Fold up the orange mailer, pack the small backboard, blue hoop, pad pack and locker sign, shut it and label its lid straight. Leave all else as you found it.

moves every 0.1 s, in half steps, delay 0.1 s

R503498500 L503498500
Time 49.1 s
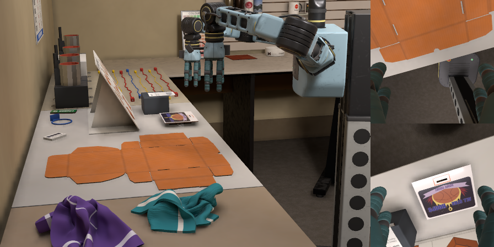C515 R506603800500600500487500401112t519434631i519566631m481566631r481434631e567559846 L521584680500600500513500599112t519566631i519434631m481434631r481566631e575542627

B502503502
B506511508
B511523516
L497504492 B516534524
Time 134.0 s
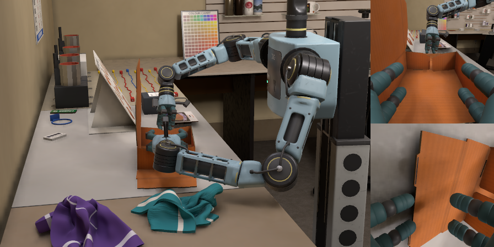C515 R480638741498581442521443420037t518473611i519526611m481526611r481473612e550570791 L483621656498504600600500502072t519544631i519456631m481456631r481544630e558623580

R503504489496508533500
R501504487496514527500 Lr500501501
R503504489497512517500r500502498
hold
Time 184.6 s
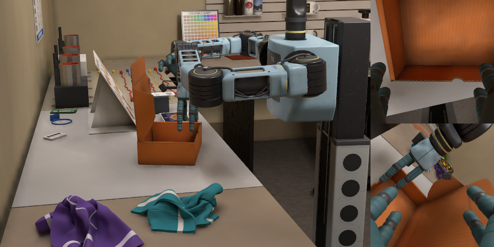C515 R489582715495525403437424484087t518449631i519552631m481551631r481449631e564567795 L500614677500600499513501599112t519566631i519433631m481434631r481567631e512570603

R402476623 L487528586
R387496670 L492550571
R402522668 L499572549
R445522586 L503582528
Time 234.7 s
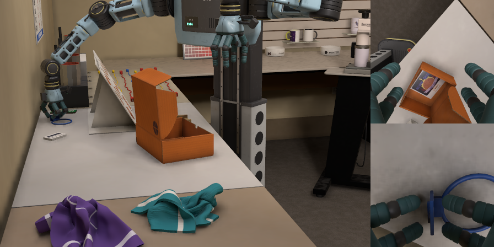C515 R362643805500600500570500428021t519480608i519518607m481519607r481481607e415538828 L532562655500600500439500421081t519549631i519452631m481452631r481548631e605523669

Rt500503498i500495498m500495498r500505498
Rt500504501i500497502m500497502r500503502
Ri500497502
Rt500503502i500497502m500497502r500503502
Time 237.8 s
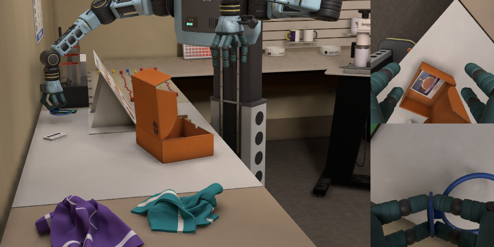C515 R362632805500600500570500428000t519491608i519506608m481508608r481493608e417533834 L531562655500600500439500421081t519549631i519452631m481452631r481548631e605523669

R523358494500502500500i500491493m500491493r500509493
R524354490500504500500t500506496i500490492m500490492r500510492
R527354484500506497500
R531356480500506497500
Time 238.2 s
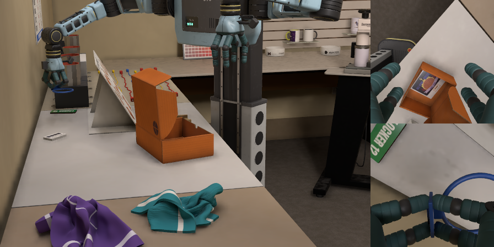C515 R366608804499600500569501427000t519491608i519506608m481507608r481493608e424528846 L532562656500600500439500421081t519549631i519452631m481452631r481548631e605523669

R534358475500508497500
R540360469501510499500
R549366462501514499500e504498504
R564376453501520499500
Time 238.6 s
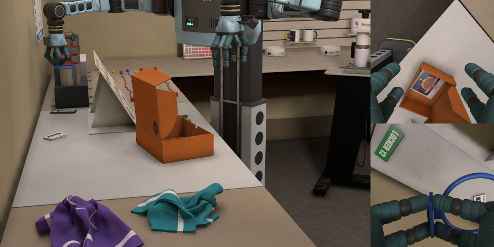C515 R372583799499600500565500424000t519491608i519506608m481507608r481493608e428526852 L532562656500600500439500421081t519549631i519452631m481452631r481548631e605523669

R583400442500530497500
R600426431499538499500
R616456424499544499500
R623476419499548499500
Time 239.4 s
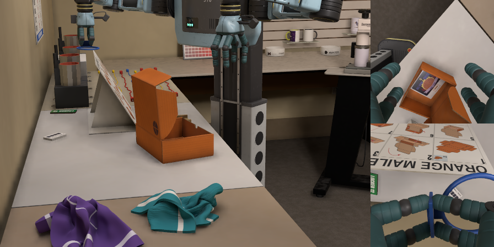C515 R407565774497600500521500402000t519491608i519506608m481507608r481493608e425525848 L532562655500600500439500421081t519549631i519452631m481452631r481548631e605524669

R629500422497552497500e459470431
R631504425497552497500e456468419
R634514433497552497500
R634524439497552497500
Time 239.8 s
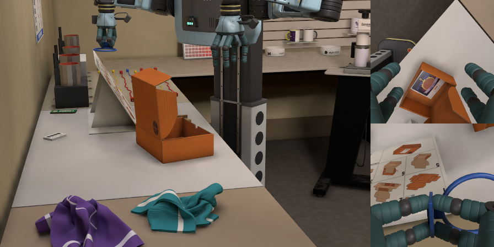C515 R429565760497600499490499400000t519491608i519506608m481507608r481493608e418520837 L532562655500600500439500421081t519549631i519452631m481452631r481548631e605523669

R632536439496550499500
R629544436497548497500
R630550441497546497500e486480347
R633552449496544496500
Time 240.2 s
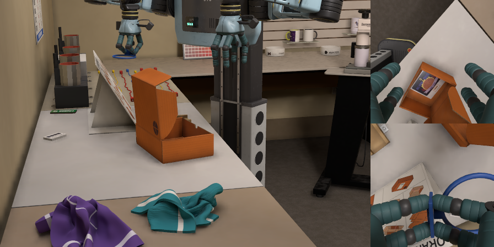C515 R451571749496600500461498408000t519491608i519506608m481507608r481493608e412515816 L532562655500600500439500421081t519549631i519452631m481452631r481548631e605524669

R637552465494542497500
R640552482494542497500
R641556497494544497500
R634564504497546497500
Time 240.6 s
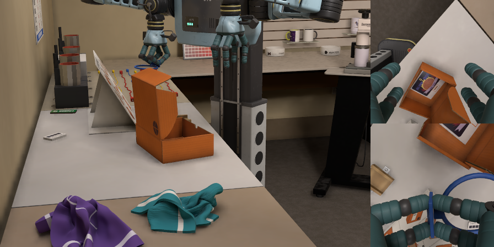C515 R471579742495600499441496419000t519491608i519506608m481507608r481493608e413514788 L532562655500600500439500421081t519549631i519452631m481452631r481548631e605524669

R619578486497546497500e566536366
R598590462497544497500
R568602438494538497500
R541610422494534497500
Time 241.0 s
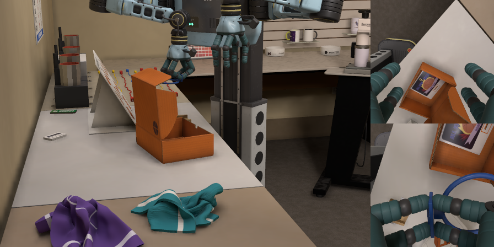C515 R493594738495600499420495440000t519491608i519506608m481507608r481493608e425519764 L532562655500600500439500421081t519549631i519452631m481452631r481548631e605524669

R516612414494528497500
R494610412496526499500
R463598415496520499500e518552490
R438586424496514499500e501536504
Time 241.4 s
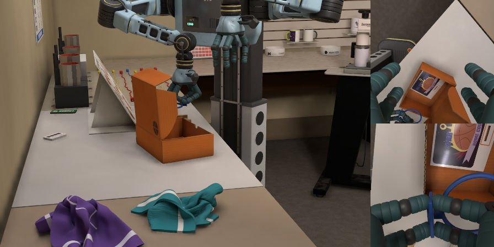C515 R496613723495600499411495455000t519491608i519506608m481507608r481493608e433531755 L532562655500600500439500421081t519549631i519452631m481452631r481548631e605524669

R434586448496508499500 Le500496503
R445592473
R467586493
R484572501
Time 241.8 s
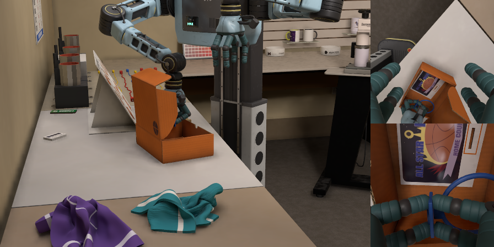C515 R485629714495600499409495460000t519491608i519506608m481507608r481493608e434538755 L532562655500600500439500421081t519549631i519452631m481452631r481548631e605523669

R496556504
R499546504
R500536503
R500526503
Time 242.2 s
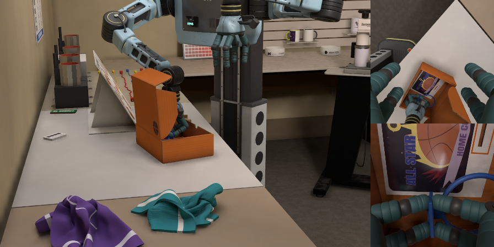C515 R484638714495600498409495459000t519491608i519506608m481507608r481493608e435544756 L532562655500600500439500421081t519549631i519452631m481452631r481548631e605523669

R500514503t500504498i500492494m500492493r500508494
Rt500503499i500494495m500493494r500506495
hold
hold
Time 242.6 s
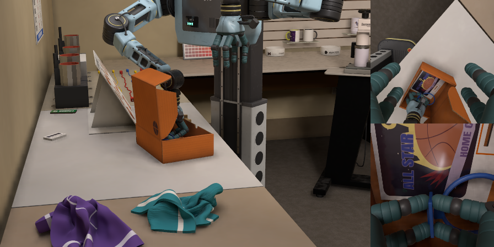C515 R484641714495600498409495460000t519491609i519506608m481507608r481493608e436547756 L532562655500600500439500421081t519549631i519452631m481452631r481548631e605523669

hold
R500500503
R499500504
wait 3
R500500503t500503498i500495496m500495496r500505496
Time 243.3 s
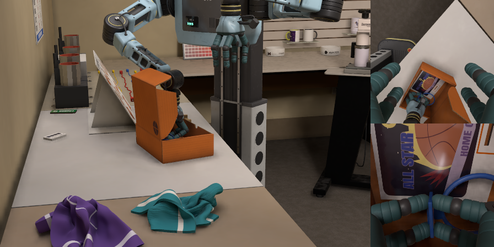C515 R484642714495600498409495459000t519491609i519506608m481507608r481492608e436547756 L532562655500600500439500421081t519549631i519452631m481452631r481548631e605523669

R500502503t500501500i500498499m500498499r500502499
Rt500499500i500501500m500501500r500499500
R500500503t500497500i500503500m500503500r500497500
Rt500495500i500505500m500505500r500495500
Rt500492500i500510499m500508500r500492500
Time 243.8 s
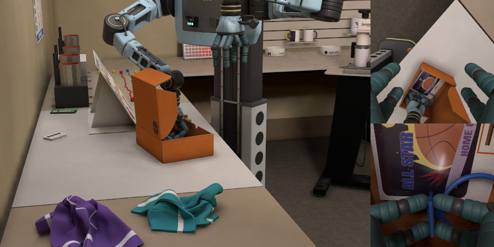C515 R484642714495600498409495459003t519489609i519509609m481510608r481490608e436547756 L532562655500600500439500421081t519549631i519452631m481452631r481548631e605523669

Rt500494500i500508500
Rt500497500
Ri500502500
Rm500500501
hold
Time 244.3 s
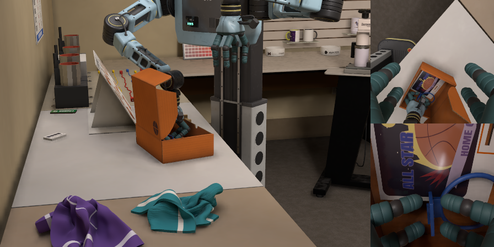C515 R484642714495600498409495460018t519483609i519517609m481517609r481483609e436547756 L532562655500600500439500421081t519549631i519452631m481452631r481548631e605523669

hold
R500496503
Rr500500501
R500496503
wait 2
R500472503
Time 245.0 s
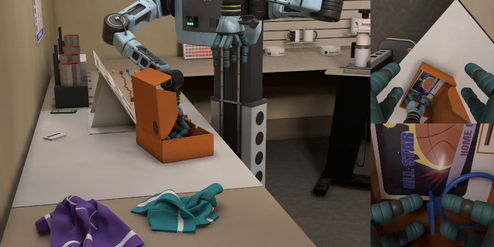C515 R484641714495600498409495459018t519483609i519517609m481516609r481483609e436547756 L532562655500600500439500421081t519549631i519452631m481452631r481548631e605523669

R503442506t500498500i500503500m500503500r500497500e486462497
R520404517e482444496
R540382534500502500500t500495500i500506500m500506500r500494500e482434496
R547370558500506500500t500486507i500515508m500515507r500486507
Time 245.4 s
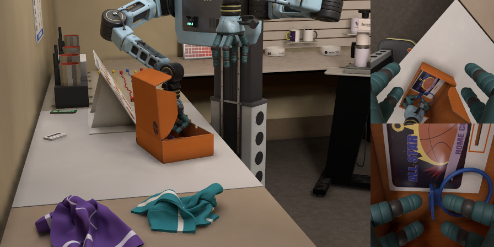C515 R485633715496600497409495460021t519481609i519519609m481518609r481481610e434541756 L532562655500600500439500421081t519549631i519452631m481452631r481548631e605523669

R542372579501512501500t500485508i500515508m500515508r500486508
R527378598503518500500
R507386603501522499500r500494503
R459402583501532499500e442446569 Le497500500
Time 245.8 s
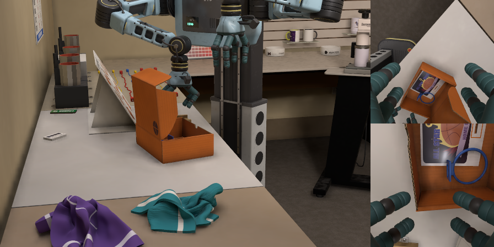C515 R492611726496600497406495465049t519467616i519532616m481532616r481468616e429531758 L532562655500600500439500421081t519549631i519452631m481452631r481548631e605524669

R412420557503540497500e426448605
R373442525503546497500e427458630
R353458506503546497500e438472639
R344468492501546499500e455480630
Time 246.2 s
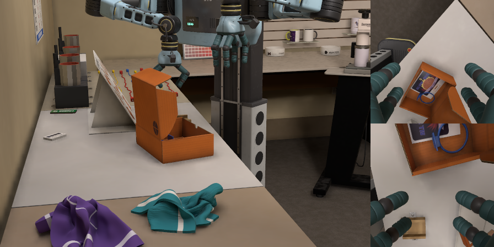C515 R481596737497600497401497486052t519466617i519534617m481534617r481466617e418522775 L532562655500600500439500421081t519549631i519452631m481452631r481548631e605524669

R343470487501546499500
R342472486501546499500
R340474487501546499500
R339478489500546500500
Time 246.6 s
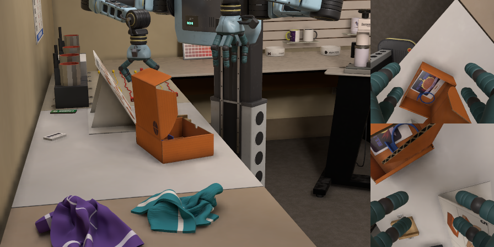C515 R454591735499600499401499513052t519466617i519534617m481534617r481466617e411519797 L532562655500600500439500421081t519549631i519452631m481452631r481548631e605523670

R339486492501544501500
R342508500501538501500
R346534507500530500500
R356562517500522500500e500520517
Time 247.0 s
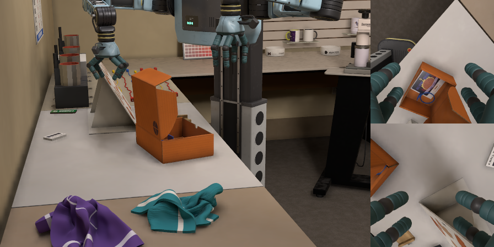C515 R426588733500600500407500538052t519466617i519534617m481534617r481466617e410520807 L532562655500600500439500421081t519549631i519452631m481452631r481548631e605523670

R361580523500516503500
R367588525500514503500
R368592527500514503500
R371596527500512503500
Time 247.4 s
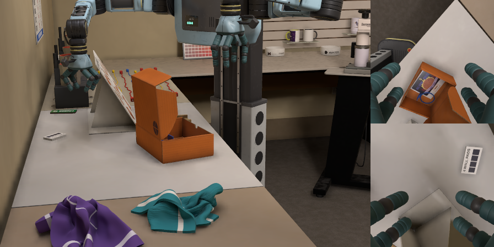C515 R402600736501600500412501548052t519466617i519534617m481534617r481466617e410524809 L532562655500600500439500421081t519549631i519452631m481452631r481548631e606523670

R378602525500512503500
R402606521
R432606517499506504500
R460594511
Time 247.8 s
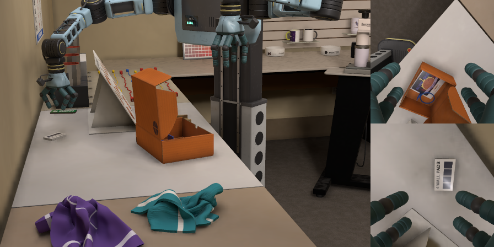C515 R382618740502600501416501554052t519466617i519534617m481534617r481466617e411532803 L532562655500600500439500421081t519549631i519452631m481452631r481548631e606523670

R483576508e508534469
R494548506
hold
hold
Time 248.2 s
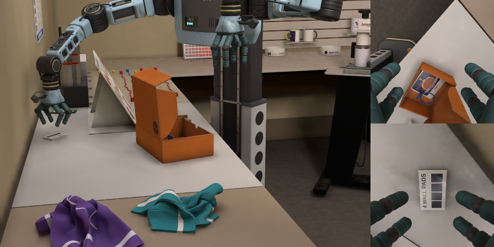C515 R376632741501600500417500555052t519466617i519534617m481534617r481466617e412539797 L532562655500600500439500421081t519549631i519452631m481452631r481548631e605523670

hold
R501500501
hold
hold
hold
R503498500
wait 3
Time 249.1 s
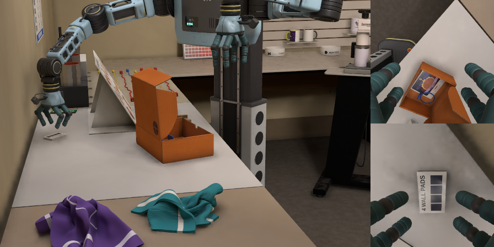C515 R376632741500600500417500555052t519466617i519534617m481534617r481466617e412539797 L532562655500600500439500421081t519549631i519452631m481452631r481548631e605523669

R501522501
R500544503
R501552504
R501544504500502500500
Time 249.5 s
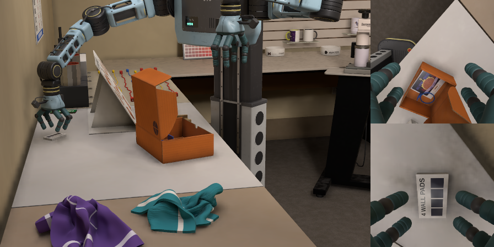C515 R376637741500600500417500555052t519466617i519534617m481534617r481466617e413541796 L532562655500600500439500421081t519549631i519452631m481452631r481548631e605523669

R501530504
R501518501t500506495i500494495m500494495r500506495
R501512501
R501508501t500506495i500494495r500506495
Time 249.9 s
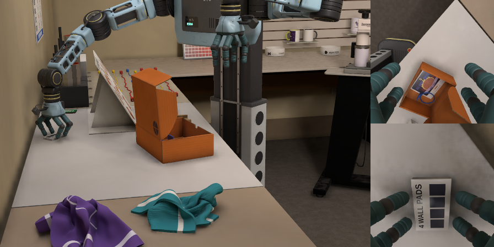C515 R376642741500600500417500556047t519469615i519532615m481532616r481468615e415546793 L532562655500600500439500421081t519549631i519452631m481452631r481548631e605523670

R501508501t500503497i500496497m500496497r500504497
R501506501t500503497i500497497m500497497r500503497
R501506501t500503498
Rt500501500i500498500m500498500r500502500
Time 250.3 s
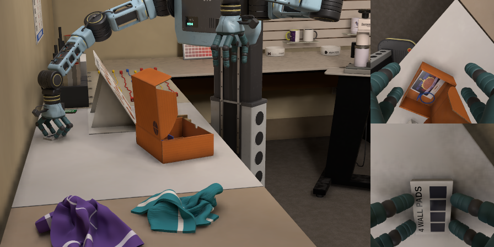C515 R376644741500600500417500556037t519474610i519527611m481527612r481473611e415547792 L532562655500600500439500421081t519549631i519452631m481452631r481548631e605523669

R500506503t500502500i500496499m500496499r500504499
hold
Ri500496499r500504499
Rm500496499
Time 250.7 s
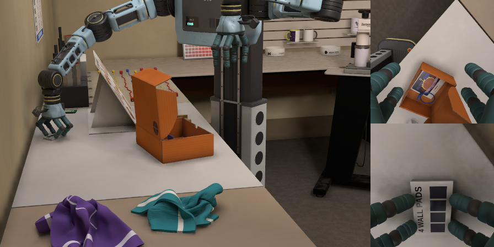C515 R376644741500600500417500556035t519474610i519525610m481526611r481474611e415547792 L532562655500600500439500421081t519549631i519452631m481452631r481548631e605523669

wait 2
R500502503
R500498503
R500492503t500503498i500496498m500495498r500504498
R503486503t500503498i500496498m500495498r500504498
R503474503t500505497i500494496m500495496r500506496
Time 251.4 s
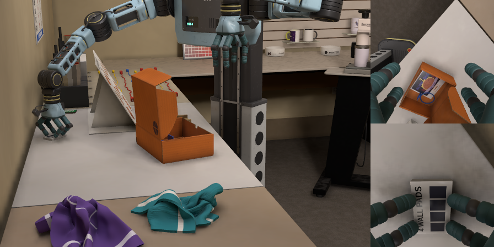C515 R376643741500600500417500556032t519476610i519524610m481524610r481476610e415547792 L532562655500600500439500421081t519549631i519452631m481452631r481548631e605523669

R503466503m500494496
R501472504t500505497i500493496r500507496
Rt500505497i500492495m500493496
R501496501t500506497i500491495m500492496r500508496
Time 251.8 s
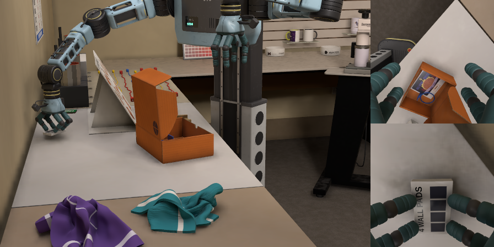C515 R376639741500600500417500556031t519476609i519524610m481524610r481476609e414544795 L532562655500600500439500421081t519549631i519452631m481452631r481548631e605523670

Rm500492495
hold
hold
R501476499500486500500
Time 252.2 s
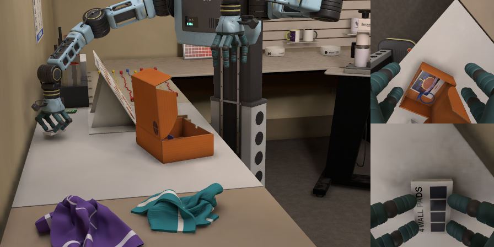C515 R376639741500600500417500556031t519476609i519524609m481524610r481476609e414544795 L532562655500600500439500421081t519549631i519452631m481452631r481548631e605523669

R504454496500470500500
R518430490500458500500e487460521
R537418489500454500500e486450528
R552412487500456500500e487450533
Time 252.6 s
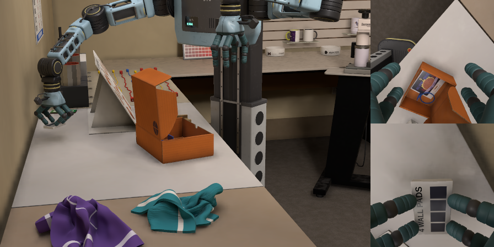C515 R378631739500600500409500541031t519476609i519524609m481524610r481476609e412540797 L532562655500600500439500421081t519549631i519452631m481452631r481548631e605523669

R564414487499458499500e492450534
R571416489500462497500e494458528
R574418489500462497500
R572420490501464499500
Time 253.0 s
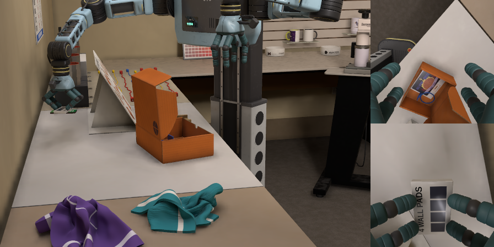C515 R389616737499600499401499517031t519476609i519524609m481524610r481476609e410531804 L532562655500600500439500421081t519549631i519452631m481452631r481548631e605523669

R574420489501464499500
R574420489501464499500
R575422490501464499500
R581428493501462499500
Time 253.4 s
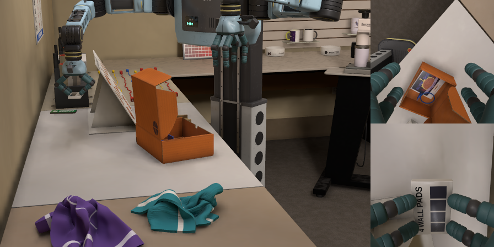C515 R401602735499600499400499495031t519476609i519524609m481524609r481476609e410526808 L532562655500600500439500421081t519549631i519452631m481452631r481548631e605523669

R588436494501462499500
R595448499501460499500e501474493
R600462504501460499500e501478490
R605476508501462499500
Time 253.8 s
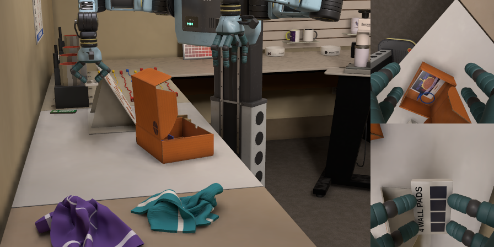C515 R416591734499600499404499472031t519476609i519524609m481524609r481476609e410522809 L532562655500600500439500421081t519549631i519452631m481452631r481548631e605523669

R609488513503462497500
R610496514501462496500
R609502516500462497500
R609502516500464497500
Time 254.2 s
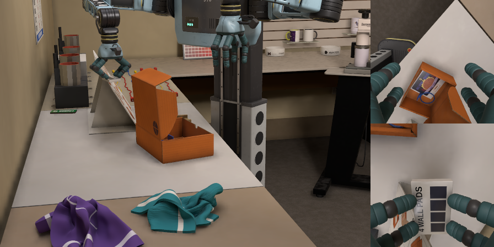C515 R434589735499600500413499451031t519476609i519524609m481524609r481476609e410520807 L532562655500600500439500421081t519549631i519452631m481452631r481548631e605524669

R609504516501464499500
R609504516501464499500
R609504516501464499500e504496442
R609502516500464497500e510494434
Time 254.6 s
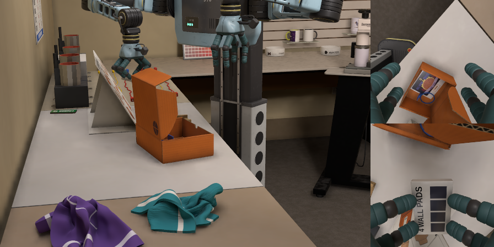C515 R453590737499600500426499433031t519476609i519524609m481524609r481476609e411520800 L532562655500600500439500421081t519549631i519452631m481452631r481548631e605524669

R607502517500464497500
R609504518500462497500
R609506516500462497500
R606510504499458499500i500490494m500492496
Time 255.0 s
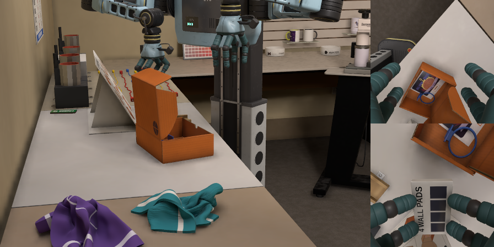C515 R469591740499600500440500420031t519476609i519524609m481524609r481476609e413519788 L532562655500600500439500421081t519549631i519452631m481452631r481548631e605523669

R602518489499454499500
R586530465499450499500
R569542445500448497500e554520412
R547550428500450497500e552524428
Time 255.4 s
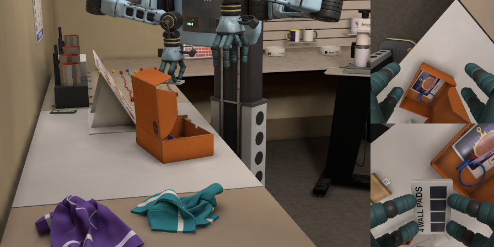C515 R487594738499600500464500407031t519476609i519524609m481524609r481476609e420521770 L532562655500600500439500421081t519549631i519452631m481452631r481548631e605523669

R530552417499452499500
R517554412499454499500
R513554411499454499500
R513556411497456500500
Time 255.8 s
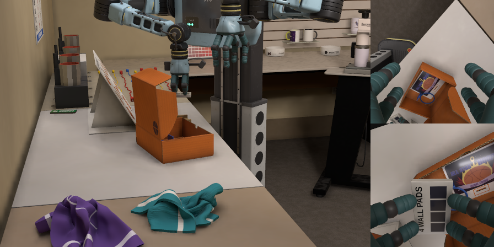C515 R494604722500600501496501400031t519476609i519524609m481524609r481476609e429526758 L532562655500600500439500421081t519549631i519452631m481452631r481548631e605524669

R513556411496456499500
R513558414496456499500
R510562417497458500500
R508574426497464500500
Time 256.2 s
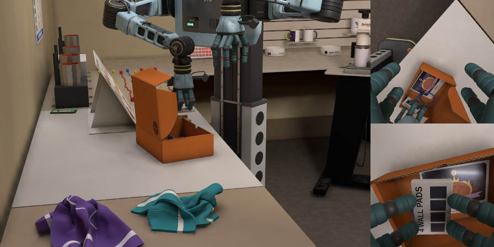C515 R496613708500600501519501402031t519476609i519524609m481524609r481476609e438533751 L532562655500600500439500421081t519549631i519452631m481452631r481548631e605524669

R507582439497470500500
R504586459496480499500e549548484
R501580476497488500500
R500568489497494500500
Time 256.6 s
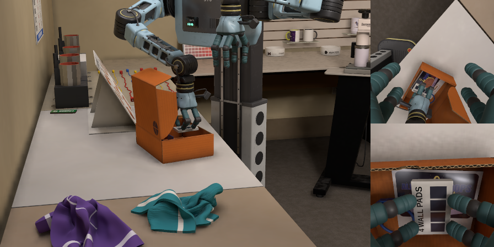C515 R498628696500600501539501408031t519476609i519524609m481524609r481476609e448541746 L532562655500600500439500421081t519549631i519452631m481452631r481548631e605524669

R499552496
R499532501
R497516503497500500500
hold
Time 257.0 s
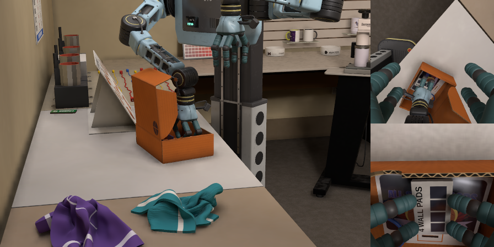C515 R498636695500600501540501408031t519476609i519524609m481524609r481476609e452547746 L532562655500600500439500421081t519549631i519452631m481452631r481548631e605523669

hold
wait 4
R499498504
hold
hold
